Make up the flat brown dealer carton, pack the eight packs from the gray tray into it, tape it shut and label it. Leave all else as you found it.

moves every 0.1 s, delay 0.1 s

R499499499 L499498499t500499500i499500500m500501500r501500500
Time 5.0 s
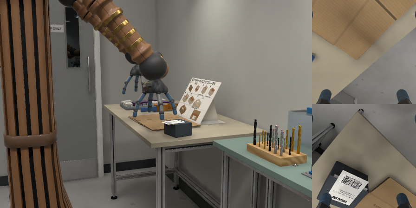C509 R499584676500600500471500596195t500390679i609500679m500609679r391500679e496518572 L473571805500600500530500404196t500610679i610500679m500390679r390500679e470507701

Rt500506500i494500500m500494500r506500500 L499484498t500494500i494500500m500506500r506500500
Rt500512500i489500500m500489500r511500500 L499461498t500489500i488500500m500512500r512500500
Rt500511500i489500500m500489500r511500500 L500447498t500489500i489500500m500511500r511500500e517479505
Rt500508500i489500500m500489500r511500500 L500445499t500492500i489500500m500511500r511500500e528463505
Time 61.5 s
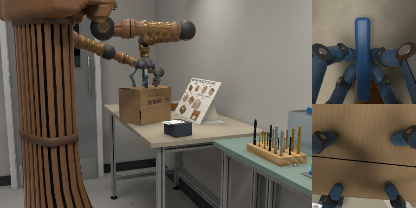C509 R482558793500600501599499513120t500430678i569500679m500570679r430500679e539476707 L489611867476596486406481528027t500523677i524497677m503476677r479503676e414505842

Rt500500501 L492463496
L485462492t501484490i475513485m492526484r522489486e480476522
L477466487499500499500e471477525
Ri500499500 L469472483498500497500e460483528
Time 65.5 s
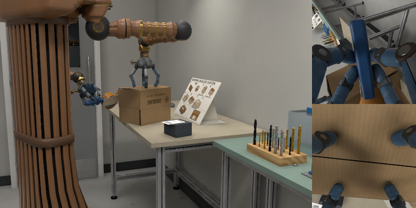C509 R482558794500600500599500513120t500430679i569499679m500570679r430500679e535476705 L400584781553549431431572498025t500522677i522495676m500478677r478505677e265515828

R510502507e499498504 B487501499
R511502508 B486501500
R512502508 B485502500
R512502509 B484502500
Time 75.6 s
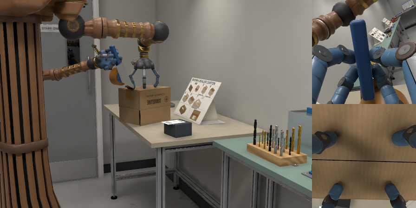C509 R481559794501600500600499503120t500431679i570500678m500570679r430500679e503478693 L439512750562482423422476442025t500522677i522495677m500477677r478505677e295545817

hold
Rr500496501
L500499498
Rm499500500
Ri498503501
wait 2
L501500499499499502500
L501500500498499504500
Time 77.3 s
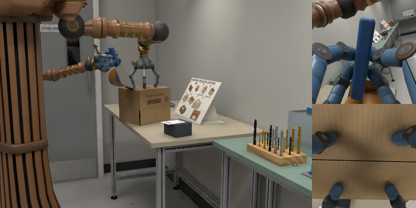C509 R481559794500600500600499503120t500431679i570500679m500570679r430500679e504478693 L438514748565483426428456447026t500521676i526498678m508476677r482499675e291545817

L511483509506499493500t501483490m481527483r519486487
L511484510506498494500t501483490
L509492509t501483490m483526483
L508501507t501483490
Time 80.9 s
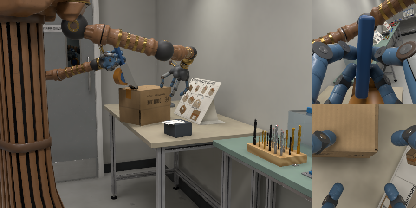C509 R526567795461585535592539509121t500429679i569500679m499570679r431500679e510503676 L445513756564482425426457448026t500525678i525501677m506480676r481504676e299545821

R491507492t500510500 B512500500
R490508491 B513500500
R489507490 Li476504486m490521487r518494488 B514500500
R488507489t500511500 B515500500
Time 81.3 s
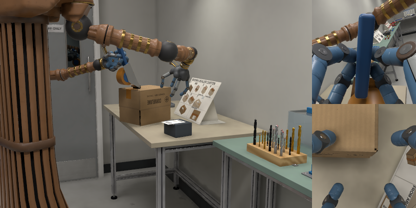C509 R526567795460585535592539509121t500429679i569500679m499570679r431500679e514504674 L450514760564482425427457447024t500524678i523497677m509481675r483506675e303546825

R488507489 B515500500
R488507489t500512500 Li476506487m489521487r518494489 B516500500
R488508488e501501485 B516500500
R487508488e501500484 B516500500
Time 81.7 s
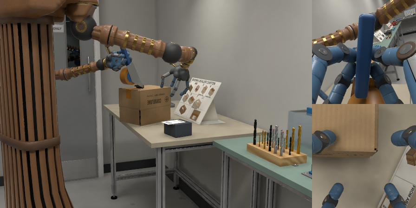C509 R526567795461585535592539509121t500429679i569500679m499570679r431500679e519506672 L455514765564482425427457447024t500524678i523497677m509481675r483505675e307546830

R487508488 B516500500
R487508488t500513499 B517500499
R487508488 Li476507486m488521487r518493489 B517500499
R488508488 B517500500
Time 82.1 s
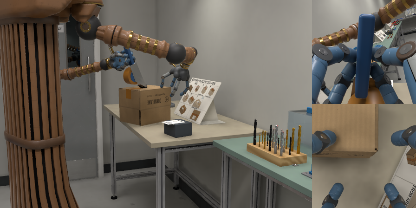C509 R527567795460585535592539509121t500429679i569500679m499570679r431500679e524506670 L460514770564482425427457447024t500524678i523497677m509481675r483505675e313546835

R488508488 B516500500
R488508489t500513499e500500486 B516500500
R488508489e500499486 Li476508486m487521487 B516500500
R489508489e500499488 B515499500
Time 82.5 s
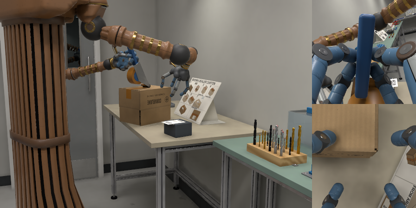C509 R526567795460585535592539509121t500429679i569500679m499570679r431500679e529508669 L465514775564483425427457447024t500524678i523497677m509481675r483505675e318546840

R490508490t500513499 B514500500
R490507490t500514499 B514500500
R490507491 Li476509486r518492489 B513500500
R491507492 B512500500
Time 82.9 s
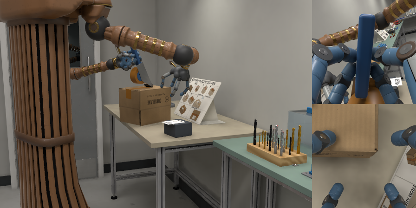C509 R527567795460585535592539509121t500429679i569500679m499570679r431500679e533508668 L469514780564483425427457447024t500524678i523497677m509481676r483505675e322546845

R492508492 B512500500
R492508493t500515498 B511500500
R493508494 Li476510486m486521487 B509500500
R494507495 B508500500
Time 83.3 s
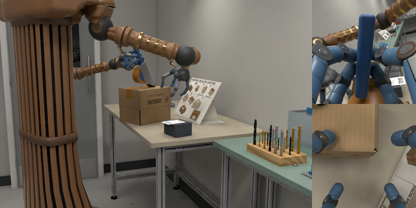C509 R527567795460585535591539510121t500429679i569500679m499570679r431500679e536509668 L473514784564483425427457447024t500525678i523498677m509481675r483505675e326545848

R495507495 B507500500
R497507496t500515499 Li477511486m485521487r518491488 B506500500
R498507497 B504500500
R498507498t500516499 B503500500
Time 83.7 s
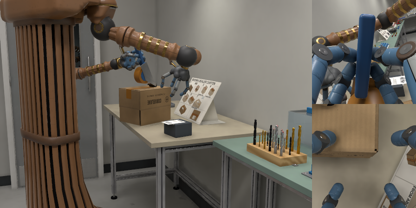C509 R527567795460585535591539510121t500429679i569500679m499570679r431500679e538510667 L475514786564483425427457447024t500524678i523498677m509481676r483505675e328545851

hold
hold
hold
R499502500500501498500t500517499 L506501510501500501500i477512486m484521487r518491488
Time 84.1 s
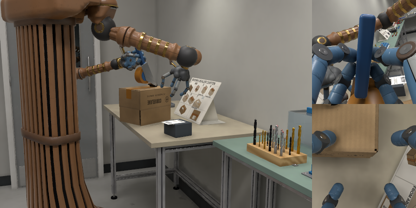C509 R527567795460585535591539510121t500429679i569500679m499570679r431500679e538510667 L475514786564483425427457447024t500524678i523498677m509481676r483505675e329545851

R498505500500502497500 L513503520501501502500
R499508500499503494500 L520503527
R499509500t500511499 L525500530499500503500e523501503
R499509501499501494500t500510499 L529496532498499504500i476502486m492520487r519494488e527498504
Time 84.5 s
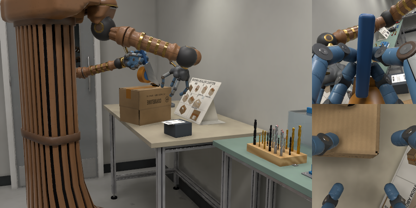C509 R526566795460584536591540507116t500435679i569500679m499570679r431500679e538511667 L481514794563484424426457448024t500525678i523498677m508481676r483506675e333544853

Rt500509499 L531491532496498505500e528497505
Rt500509499 L531489531494498507500e528496505
L529487529492499509500i477505486m491522486e526491507
R498508499t500510500 L527487527490499511500e525492505
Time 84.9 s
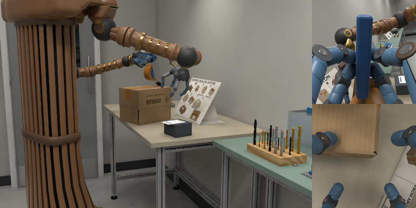C509 R527567795460584536591540507118t500432679i569500679m499570679r431500679e538511667 L495510808564484425430447452023t500523677i522495676m508480676r483506675e346544855

L525490526488498512500e523494503
L524492524487498513500t500483491i478508487m494522486r520493487e522496501
Rt500509500 L524492525486499514500e522495501
L524494524486499514500e523497499
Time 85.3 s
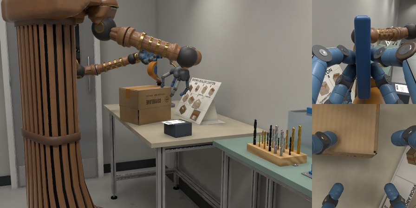C509 R527567795460584536591540507119t500431679i569500679m499570679r431500679e538510666 L506506819568483428443427463023t500523677i522495676m507480676r482506675e356540856

L524497524486499513500e523496499
L523501524486499513500e523497498
L523504525486499513500i478510487m494524485r520493487e523494499
Rt500509500 L524506525487499514500e523492500
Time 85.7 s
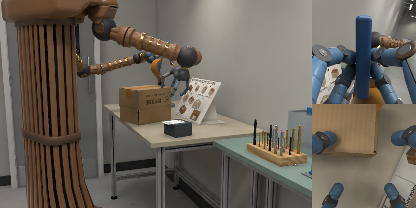C509 R527567795460584536591540507119t500431679i569500679m499570679r431500679e538510666 L517506830571483432460411480023t500523677i522495676m508480676r483505675e366538856

L524508525487499514500e525494498
L524511524486499514500e525493498
L523514523486499514500e525493496
L522517522486499514500i476509486m490524485e526494494
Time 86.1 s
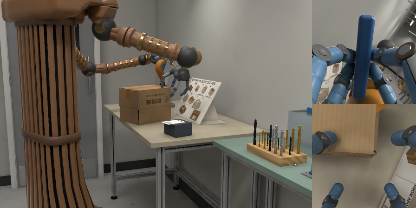C509 R527567795460584536591540507119t500431679i569500679m499570679r431500679e538511666 L529511842575485435479402499023t500523677i523496677m510480676r484503674e376535856

Rt500509500 L521520522486499514500e526492495
L521523522486499514500t500484491i475509485m489524485r517496489e528493493
L520526521487499514500e530492491
Rt500508500 L520527520487499514500e532489491
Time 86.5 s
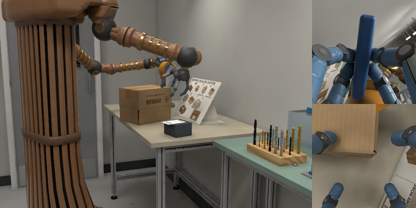C509 R527567795461584536591540507119t500431679i569500679m499570679r431500679e538510666 L539521852577487438499402520023t500522677i524496677m511480676r484503674e387533853

L518523519488499513500e532487490
L510514511492499508500m487525485
hold
L498499499m486524485r516497490
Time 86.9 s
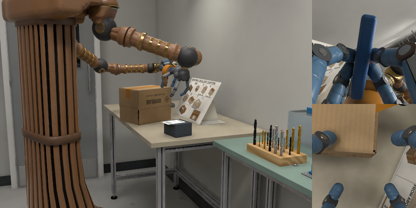C509 R527567795460584536591540507120t500430679i569500679m499570679r431500679e538510666 L546530858579489440513406533023t500522677i524496677m512479676r485503674e398529849

hold
hold
L499499500499500502500
L497504498497499505500i474508484m485524484
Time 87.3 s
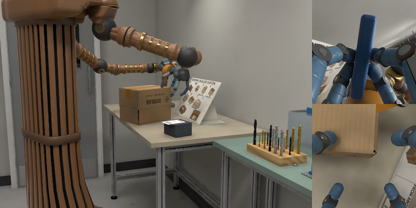C509 R527567795461584536591540507119t500431679i569500679m499570679r431500679e538510666 L545530858579490440513406533023t500522677i524496677m512479676r485503674e398530849

L494512496494496509500
L492513494492494510500
L490507492492496509500
L490499491493498507500m484524485r515498491
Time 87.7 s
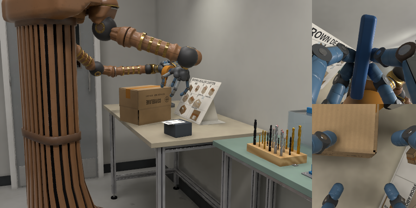C509 R527567795461584536591540507120t500430679i569500679m499570679r431500679e538511666 L544535856584494445521411541024t500522677i524496677m512479676r485503674e391534850

L490492492494499505500
L491491493495500504500
Lt501485492i472505484m479525485r512499493
Lt500484491i472502484m484523487r513499491
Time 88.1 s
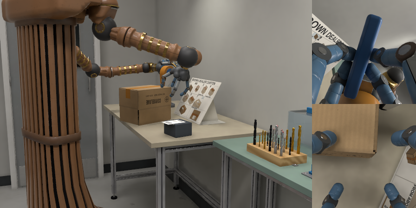C509 R527567795461584536591540507120t500430679i569500679m499570679r431500679e538510666 L541532854585496447525415547023t500522677i526498678m517479675r488501672e384537851

L498499498
hold
L501500501501500500500
L507502507506499498500
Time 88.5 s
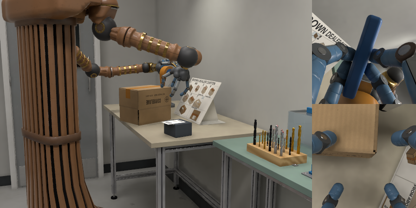C509 R527567795461584536591540507120t500430679i569500679m499570679r431500679e538511666 L541532854585496447525415546023t500521676i527496678m517478676r489501672e384538851

L512502511509498496500
L513502513509498495500
L509505509507498496500
L503507504502499500500
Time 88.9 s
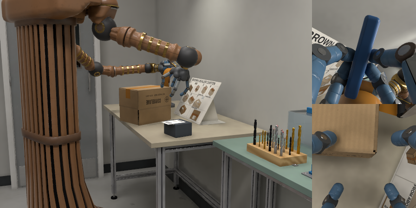C509 R527567795461584536591540507120t500430679i569500679m499570679r431500679e538510666 L546534858586496448517408535023t500520676i526496678m516478676r488501672e390535850

Rt500509499 L499508500498499502500
L498508499497499502500
L498507499498500502500
L498502500
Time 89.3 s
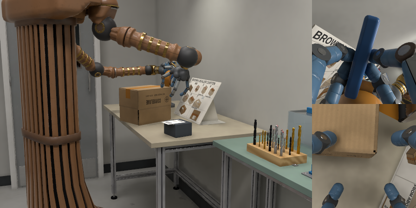C509 R527567795461584536592540507120t500431678i569500679m499570679r431500679e538511666 L546539859586497449517408535023t500520676i526495678m516478676r488501672e391536848

Rt500508500
hold
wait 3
Rt500509501 L497498501
hold
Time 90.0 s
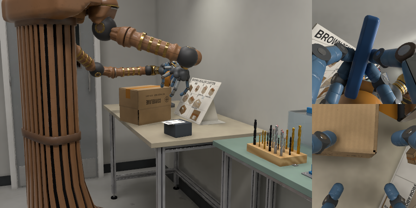C509 R527567795461584536592540506120t500430678i569500679m499570679r431500679e538510666 L546539859586497449518408535023t500520676i526495678m516478676r488501672e392536848

hold
hold
L496499497493501506500
L493498494487501510500e495494507
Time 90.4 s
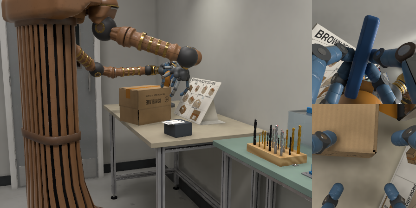C509 R527567795461584536591540507120t500430679i569500679m499570679r431500679e538510666 L546539859586497449518408535023t500520676i526495678m516478676r488501672e391536848

L492496493487501510500
L491494494489501509500
Rt500509499 L492493494491501507500
L492491494493501506500
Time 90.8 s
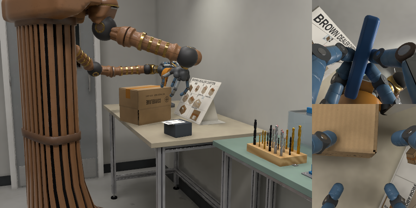C509 R527567795461584536591540507120t500430679i569500679m499570679r431500679e538510666 L543538856585500448530419550023t500520676i526496678m516478676r488502672e387535851

L492490492494501505500
L491490493495501504500
R497507499 L493496494496501503500
Rt500511500 L496503497
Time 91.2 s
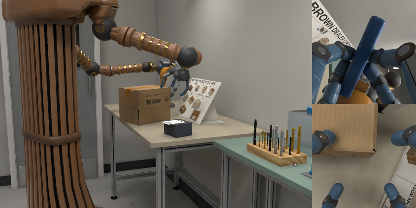C509 R527567795460584536591540507121t500429679i569500679m499570679r431500679e538510666 L541534854585500447534423554022t500520676i528497679m522478675r492501670e383535853

L498507498
Rt500512500 L498509498
L498509498
L497507496498500502500
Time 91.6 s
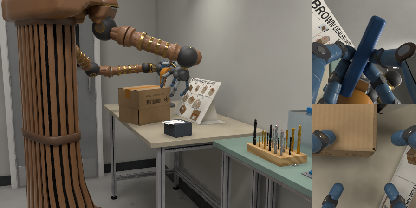C509 R526567795461585536592540507122t500428679i569500679m499570679r431500679e538510666 L541536854585500447534424555022t500520676i528498679m521478675r492502670e383536852

Rt500513499 L491498490502500498500
Rt500514499 L484488485506501494500
L481484483508501492500e483510499
L482484482508500492500e484510499
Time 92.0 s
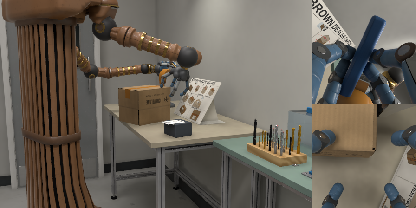C509 R526567795460584536591540507122t500428679i569500679m499570679r431500679e538510666 L538535851585498447529418550022t500520676i528498679m522479675r492501670e380540851

Rt500514499 L482484482507500492500e486510497
L482484482507501492500e487510496
Rt500515500 L483484482508501492500e489510495
L484485484507501493500e490509495
